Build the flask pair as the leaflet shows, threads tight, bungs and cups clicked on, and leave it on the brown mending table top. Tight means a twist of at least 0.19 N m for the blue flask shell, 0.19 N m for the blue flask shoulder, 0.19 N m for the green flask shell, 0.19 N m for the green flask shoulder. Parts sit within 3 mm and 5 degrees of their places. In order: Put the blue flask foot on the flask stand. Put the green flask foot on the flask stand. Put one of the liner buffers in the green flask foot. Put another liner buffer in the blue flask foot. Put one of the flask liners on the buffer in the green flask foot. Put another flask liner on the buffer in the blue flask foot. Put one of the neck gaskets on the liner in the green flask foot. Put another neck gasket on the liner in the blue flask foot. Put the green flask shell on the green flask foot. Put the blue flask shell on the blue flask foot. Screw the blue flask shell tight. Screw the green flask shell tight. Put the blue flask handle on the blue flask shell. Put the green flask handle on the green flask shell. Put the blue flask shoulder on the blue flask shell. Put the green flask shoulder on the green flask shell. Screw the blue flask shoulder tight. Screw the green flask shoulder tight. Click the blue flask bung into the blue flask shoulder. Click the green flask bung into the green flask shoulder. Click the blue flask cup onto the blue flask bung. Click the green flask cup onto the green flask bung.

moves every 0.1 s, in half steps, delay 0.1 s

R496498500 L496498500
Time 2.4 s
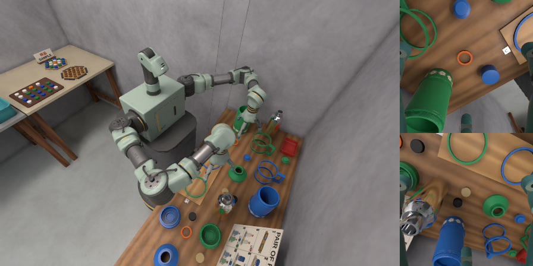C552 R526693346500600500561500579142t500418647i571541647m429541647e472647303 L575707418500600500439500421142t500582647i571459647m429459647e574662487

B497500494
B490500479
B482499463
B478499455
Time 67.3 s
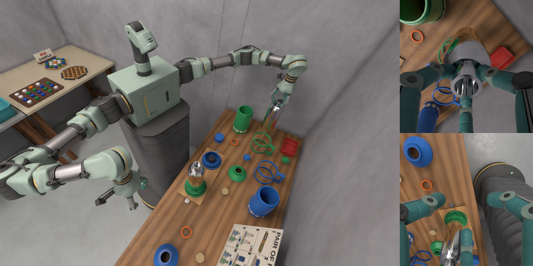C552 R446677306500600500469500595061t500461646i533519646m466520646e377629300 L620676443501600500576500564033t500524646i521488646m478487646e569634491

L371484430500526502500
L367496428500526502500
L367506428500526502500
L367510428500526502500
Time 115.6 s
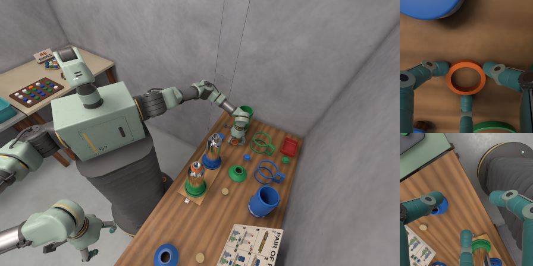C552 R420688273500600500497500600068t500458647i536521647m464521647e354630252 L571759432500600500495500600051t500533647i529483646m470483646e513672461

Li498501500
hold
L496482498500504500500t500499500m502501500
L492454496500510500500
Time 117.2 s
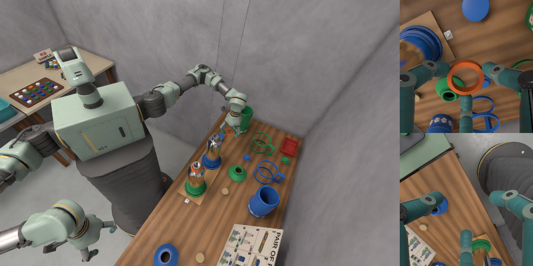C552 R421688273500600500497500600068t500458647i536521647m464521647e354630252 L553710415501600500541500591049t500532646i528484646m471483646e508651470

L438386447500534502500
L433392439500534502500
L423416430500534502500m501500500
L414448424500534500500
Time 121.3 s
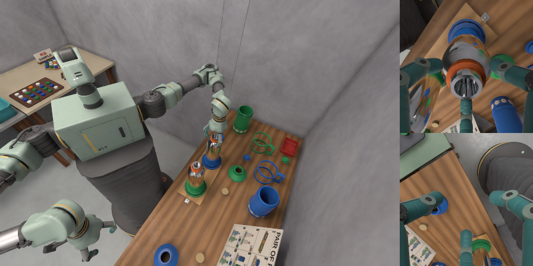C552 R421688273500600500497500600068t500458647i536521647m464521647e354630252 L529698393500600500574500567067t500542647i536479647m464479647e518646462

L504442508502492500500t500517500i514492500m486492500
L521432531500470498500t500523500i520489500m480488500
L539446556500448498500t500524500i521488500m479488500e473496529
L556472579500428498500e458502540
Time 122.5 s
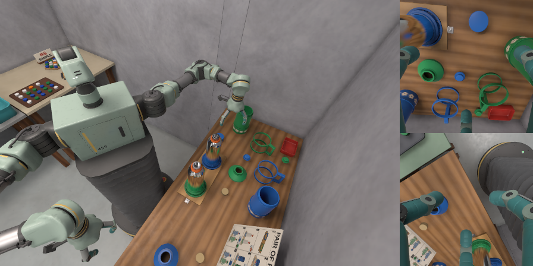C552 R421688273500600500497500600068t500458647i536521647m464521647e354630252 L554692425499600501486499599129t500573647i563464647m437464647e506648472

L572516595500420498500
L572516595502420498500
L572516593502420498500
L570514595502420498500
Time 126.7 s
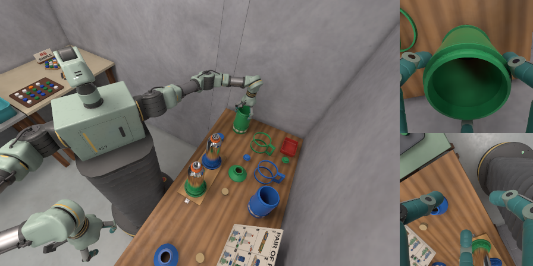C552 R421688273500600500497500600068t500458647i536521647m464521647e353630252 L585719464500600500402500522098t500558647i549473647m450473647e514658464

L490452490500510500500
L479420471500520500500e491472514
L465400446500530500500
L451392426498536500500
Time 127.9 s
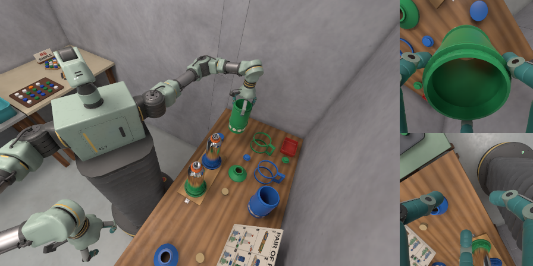C552 R421688273499600500497500600068t500458647i536521647m464521647e353630252 L566678432501600500426500567098t500557647i549473647m450472647e509640470

L440396405500542500500e519430473
L440398405498542500500e522432467
L440398405498540500500e524428461
L440400405498540502500e522422455
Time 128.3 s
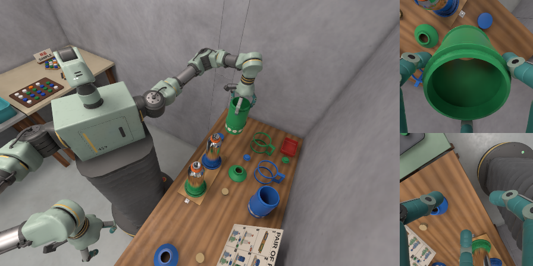C552 R421688273499600500497500600068t500458647i536521647m464521647e353630252 L557661417501600500444500583098t500557647i549472647m450472647e512628466

L439402403498540502500e525420447
L437410397498542500500e525422441
L433420391498542500500e527430437
L429442385498542500500
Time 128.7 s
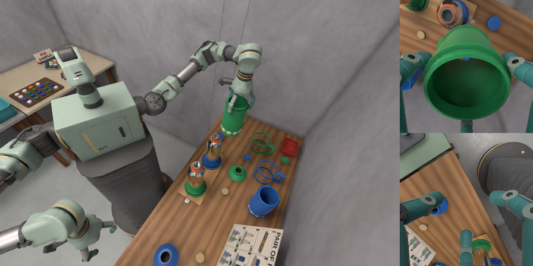C552 R421688273499600500497500600068t500458647i536521647m464521647e354630252 L548646400500600500464500593098t500557647i549472647m450472647e515615458

L426468380498540500500
L424494378498540500500
L426512378498540500500
L431522389498538502500
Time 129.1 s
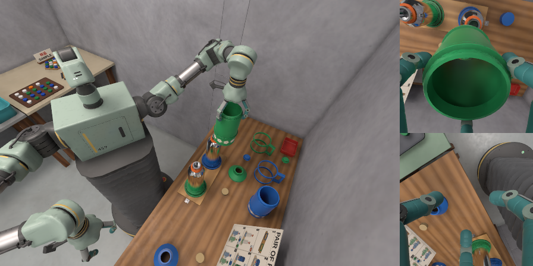C552 R421688273499600500497500600068t500458647i536521647m464521647e354630252 L536642381500600501487499599098t500557647i549472647m450472647e522608446

L440522405496532502500
L455516432496522502500
L472508463496512500500
hold
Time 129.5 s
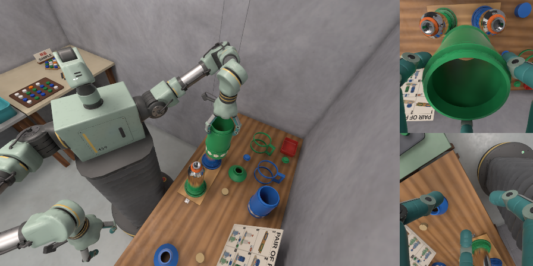C552 R421688273499600500497500600068t500458647i536521647m464521647e354630252 L527646365500600501504499600098t500557647i549472647m450472647e527605434

Li455521487m545522487
hold
hold
hold
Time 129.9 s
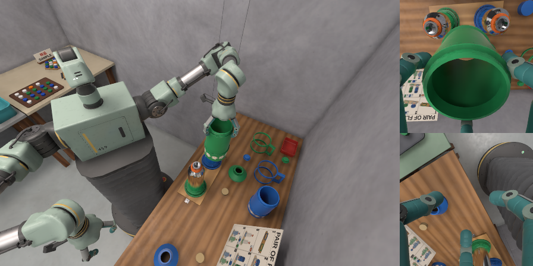C552 R421688273500600500497500600068t500458647i536521647m464521647e354630252 L526646365500600500505500600097t500557647i549472647m450472647e528604433

hold
B498504500
B492514500
B486526500
B483531500
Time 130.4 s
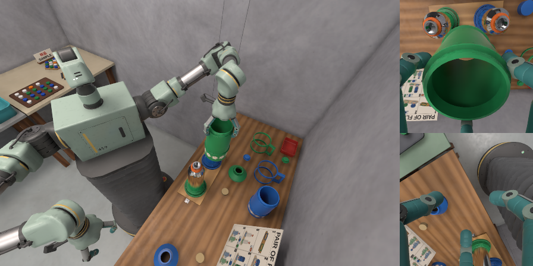C552 R421689274500600501497499600068t500458647i536521647m464521647e355630254 L527646365500600500505500600097t500557647i549472647m450472647e529605435

B486525501
hold
hold
hold
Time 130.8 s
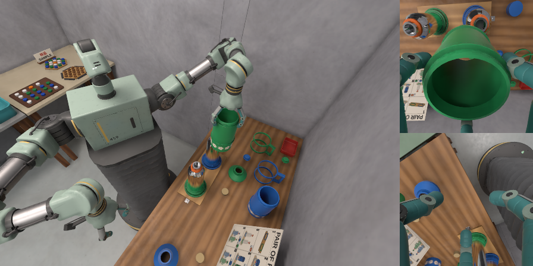C552 R429687287499600499496501600068t500458647i536521647m464521647e361630263 L535647380499600498505502600097t500557647i549472647m450472647e535605445

Lm545521487
hold
hold
hold
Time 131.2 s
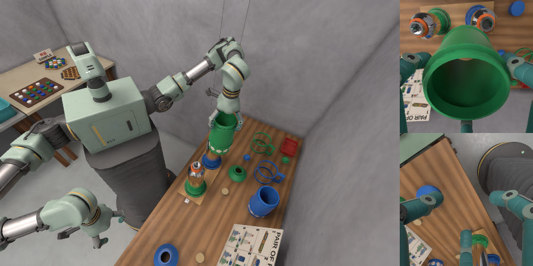C552 R426689282500600501497499600068t500458647i536521647m464521647e360630263 L532646373500600501505499600097t500557647i549472647m450472647e534604444

hold
hold
hold
hold
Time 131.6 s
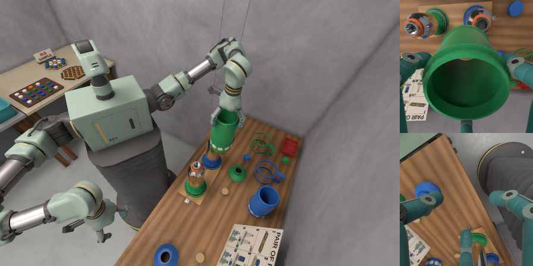C552 R428688285499600500496500600068t500458647i536521647m464521647e361630263 L534646377500600499505501600097t500557647i549472647m450472647e534605444

hold
hold
L480496489500512500500
L461494470500524500500
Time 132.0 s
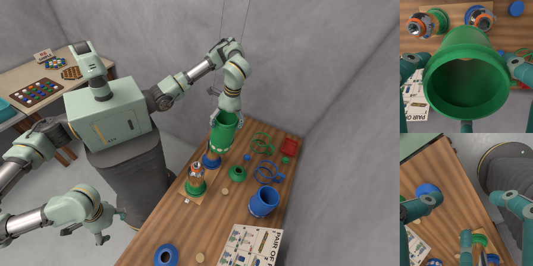C552 R427688284500600500497500600068t500458647i536521647m464521647e360630263 L533646375500600500505500600097t500557647i549472647m450472647e534605444

R496498500 L442492451500536500500
L433490441500540500500
L429490439500544500500
L427490438498544500500
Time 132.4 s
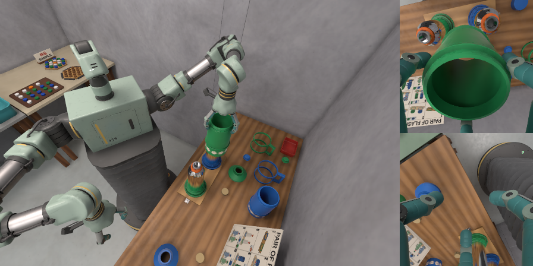C552 R427688284499600500496500600068t500458647i536521647m464521647e360630263 L526646369500600500521500598097t500557647i549472647m450472647e534599438

L429490441498546500500
L429492443498544500500e492460426
L431494443498544500500
L433500443498544500500
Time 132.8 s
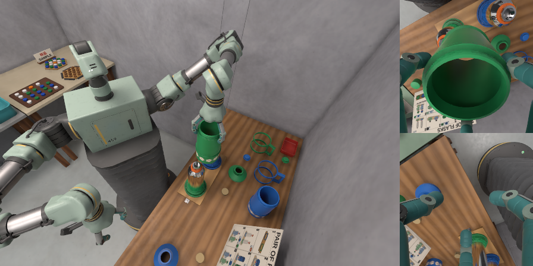C552 R427688284500600500497500600068t500458647i536521647m464521647e360630263 L515645359500600500545500589097t500557647i549472647m450472647e532591427

R498498500 L446514453500540500500
L459526468500534500500
L477524485500522502500
hold
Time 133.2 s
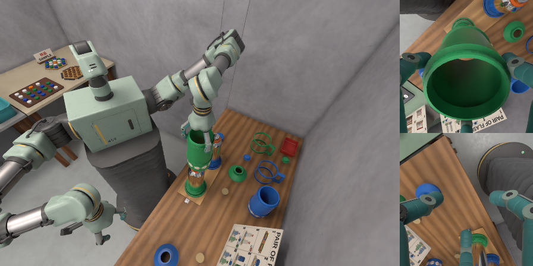C552 R427688284500600500497500600068t500458647i536521647m464521647e360630263 L506647351501600500564499577097t500557647i549472647m450472647e531586417

Lt500471496i454520487m546521487
hold
hold
hold
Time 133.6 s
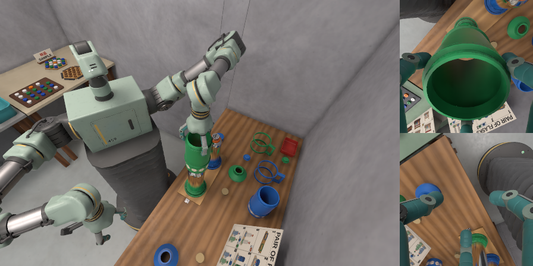C552 R427688284500600500497500600068t500458647i536521647m464521647e360630263 L505649350500600500568500573097t500557647i549472647m450472647e531587415

L494498498500500498500
L494504496
L494528498
L496554500e519522477
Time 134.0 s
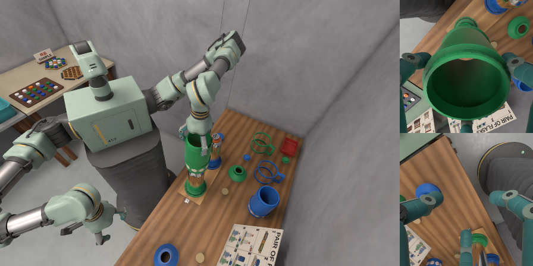C552 R427688284500600500497500600068t500458647i536521647m464521647e360630263 L504649350500600500568500573097t500557647i549472647m450472647e531586415

L498588502e529538471
L498608502e536546466
L498622502e534550460
L496626502e534552456
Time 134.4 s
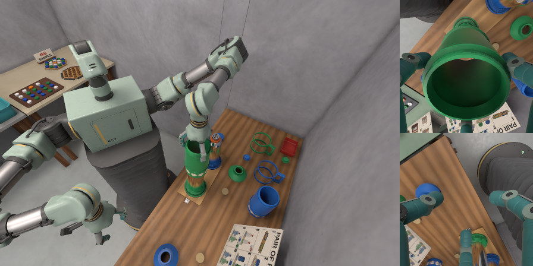C552 R427688284500600500497500600068t500458647i536521647m464521647e360630263 L504661349501600500568499573097t500557647i549472647m450472647e535591411

L496628502e532556451
L496628504e531558447
L496626504e527560443
L498620504e525564443
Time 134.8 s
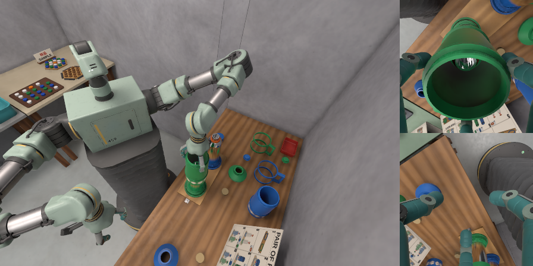C552 R427688284500600500497500600068t500458647i536521647m464521647e360630263 L504683349501600500568499574097t500557647i549472647m450472647e540600404

L498604502
L498582502m546520487
L498550502
hold
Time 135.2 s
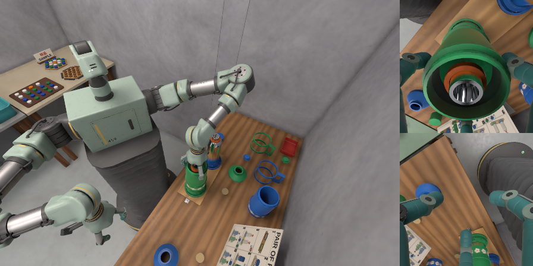C552 R427688284500600500497500600068t500458647i536521647m464521647e360630263 L504701349501600500568499574097t500557647i549472647m450472647e544609396

hold
hold
hold
hold
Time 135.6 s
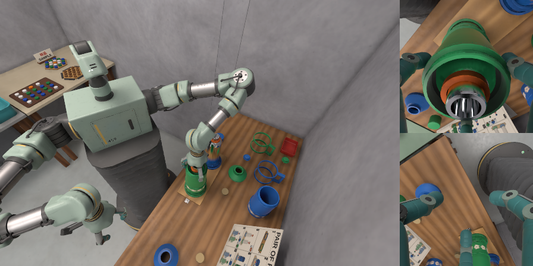C552 R427688284500600500497500600068t500458647i536521647m464521647e360630263 L504705349501600500568500573097t500557647i549472647m450472647e545611395

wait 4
L500498502
L500500502
L500502502502500498500
L498504502
L498506502
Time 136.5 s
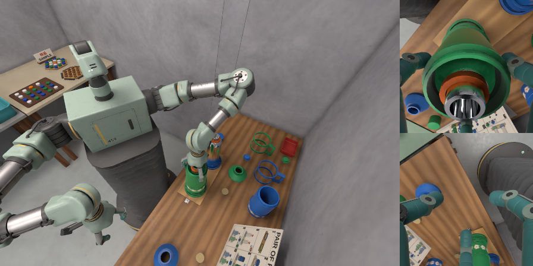C552 R427688284500600500497500600068t500458647i536521647m464521647e360630263 L504705349501600500568500573097t500557647i549472647m450472647e545611395

L498508502
L498508502
L498506502
L498496502
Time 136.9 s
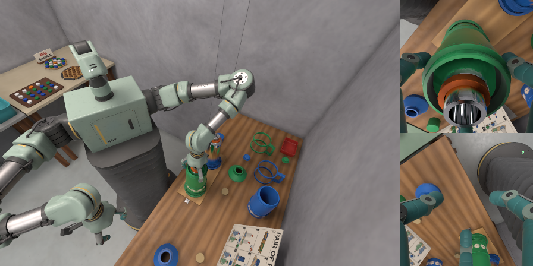C552 R427688284500600500497500600068t500458647i536521647m464521647e360630263 L504706349501600501568498573097t500557647i549472647m450472647e545612394

hold
hold
hold
hold
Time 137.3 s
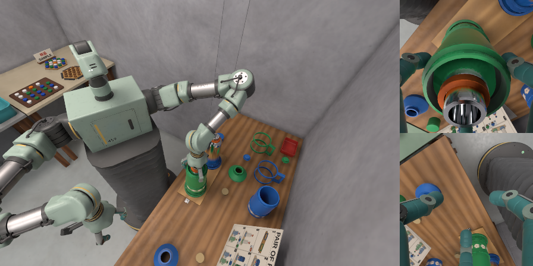C552 R427688284500600500497500600068t500458647i536521647m464521647e360630263 L505706349501600501568499573097t500557647i549472647m450472647e545612394

hold
L498490502
L498484502
L498482502
L498488502
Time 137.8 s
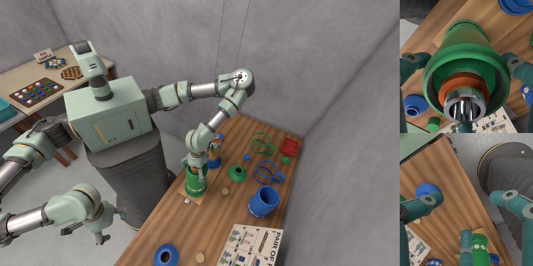C552 R427688284500600500497500600068t500458647i536521647m464521647e360630263 L505705349501600501568499573097t500557647i549472647m450472647e545611394

hold
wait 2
L498498502498500500500
L496500502498500502500
L496504502t500472496m546519487
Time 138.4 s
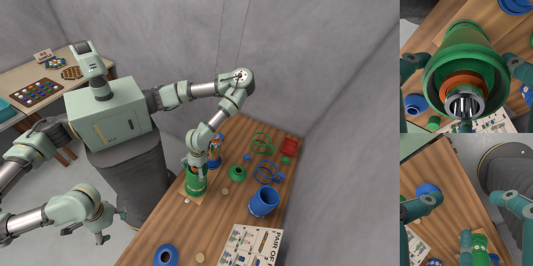C552 R427688284500600500497500600068t500458647i536521647m464521647e360630263 L505705349501600500568499573097t500557647i549472647m450472647e544611395

L496506502
L498508502
L498508502
L498506502
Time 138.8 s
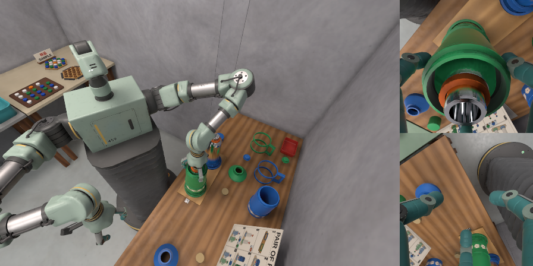C552 R427688284500600500497500600068t500458647i536521647m464521647e360630263 L504706349500600500568500573097t500556647i549472647m450471647e545612395

L498504502
L498502502
hold
hold
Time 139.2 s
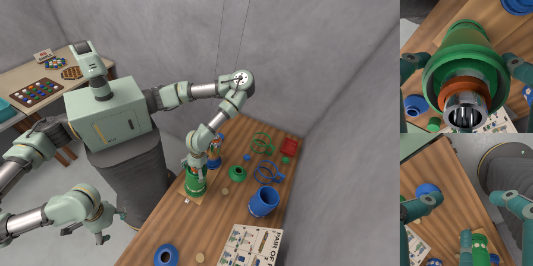C552 R427688284500600500497500600068t500458647i536521647m464521647e360630263 L504707349501600500568500573097t500556647i549472647m451471647e545613394

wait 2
L498498502t500486499i475510497m525510497
L498496502t500501500i500500501m500500501
Lt500502500i501499500m499499500
Lt500503500i502499500m498499500
Lt500503500i502499500m498499500
L498492502t500508500i506497500m494497500
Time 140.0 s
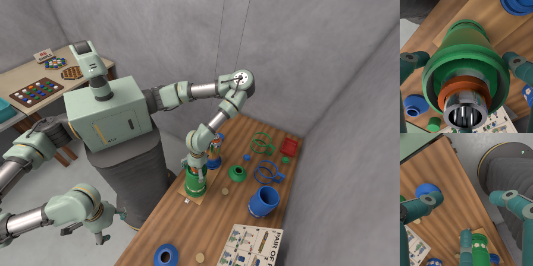C552 R427688284500600500497500600068t500458647i536521647m464521647e360630263 L504707349500600500568500573103t500559647i552470647m448470647e545612394

L498470502t500509500i508496500m492496500
L500442502t500506500i505497500m495497500
L502410500500498500500
L508390502500494500500
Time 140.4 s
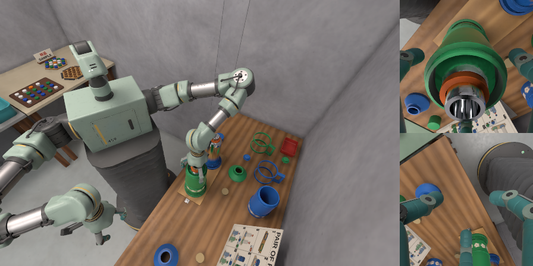C552 R427688284500600500497500600068t500458647i536521647m464521647e360630263 L504704349500600500568500573119t500568647i558467647m441466647e545610396

L536394502500486500500
L568412503500478500500
L600444505500470500500e504508574
L620468506500468500500
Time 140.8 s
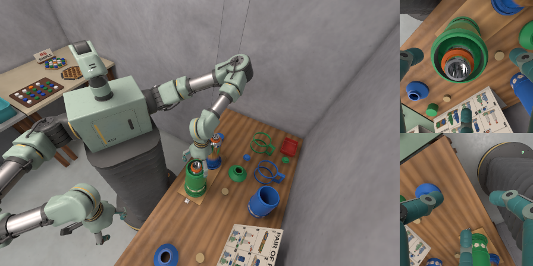C552 R427688284500600500497500600068t500458647i536521647m464521647e360630263 L509687349501600500563500577120t500568647i558466647m441466647e542603407

L628492504500466500500
L630508504502466500500
L626518504502466498500
L620520506502468498500
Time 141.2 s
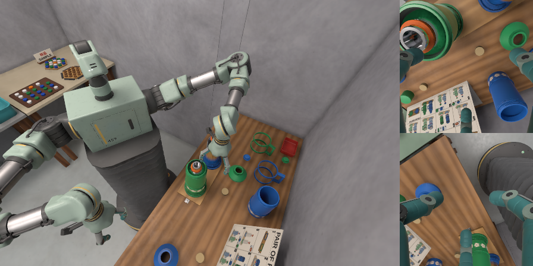C552 R427688284500600500497500600068t500458647i536521647m464521647e360630263 L529684350499600499548501588120t500568647i558466647m441466647e544607417

L600518505500474498500
L578514504500480498500
L546508504500488498500
L522502503
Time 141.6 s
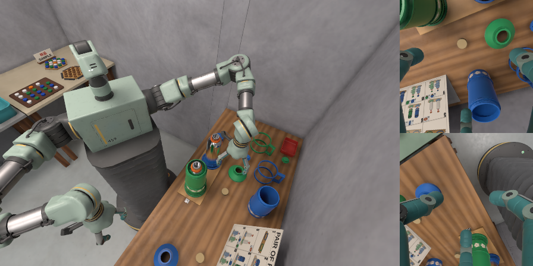C552 R427688284500600500497500600068t500458647i536521647m464521647e360630263 L547688350499600500533500594120t500568647i558466647m441466647e545610419

hold
hold
hold
hold
hold
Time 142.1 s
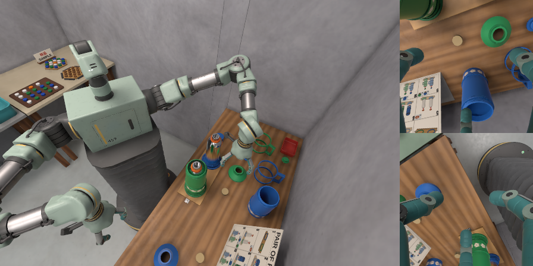C552 R427688284500600500497500600068t500458647i536521647m464521647e360630263 L550688351500600500531500595120t500568647i558466647m441466647e545611419

L496496500
hold
L494496500
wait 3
B500500499
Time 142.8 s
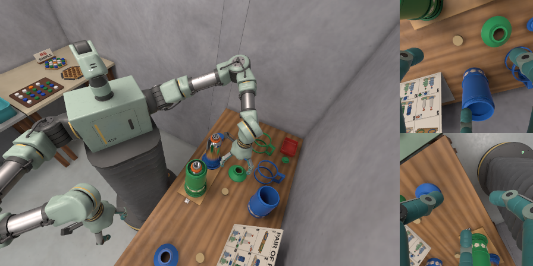C552 R427688284500600500497500600068t500458647i536521647m464521647e360630263 L550688350500600500531500595120t500568647i558466647m441466647e545611418

B502497490
B505492473
B508487454
B510483440
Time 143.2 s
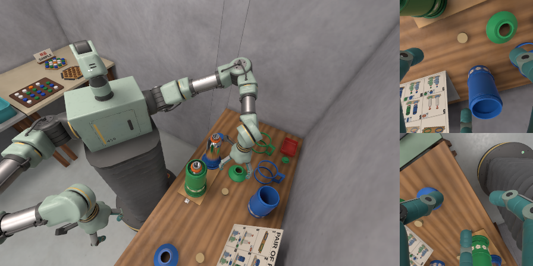C552 R422688282499600500501500600068t500458647i536521647m464521647e356630263 L548688343500600500535500594120t500568647i558466647m441466647e545611413

B511481435
B510482438
B508485450
B506490467
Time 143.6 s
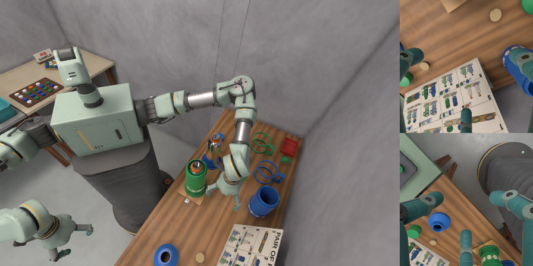C552 R397689272500600501519499598068t500458647i536521647m464521647e330630267 L532688310501600501551499586120t500568647i558466647m441466647e543610382

B503496486
hold
hold
hold
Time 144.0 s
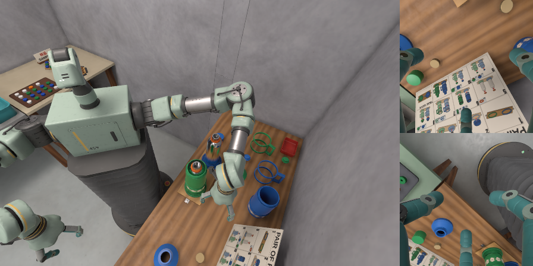C552 R392688272500600500522500597068t500458647i536521647m464521647e322630269 L528688305500600500554500584120t500568647i558466647m441466647e541611372

hold
hold
hold
hold
